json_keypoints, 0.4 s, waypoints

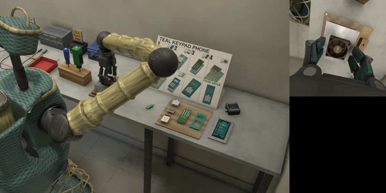R 493 -84 113, 0 -1 -100, 98 18 0, 76. Base. Camera -521 -1081 1192, 61 45 -65, 60 -80 1
{"arm": {"points": [492.8, -82.8, 233.4, 445.6, -92.3, 113.5, 539.5, -74.7, 113.2]}, "base": [0.0, 0.0, 0.000]}

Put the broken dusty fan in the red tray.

{"arm": {"points": [492.7, -83.0, 210.9, 445.5, -92.3, 91.1, 539.4, -74.6, 90.8]}, "base": [0.1, 0.0, 0.000]}
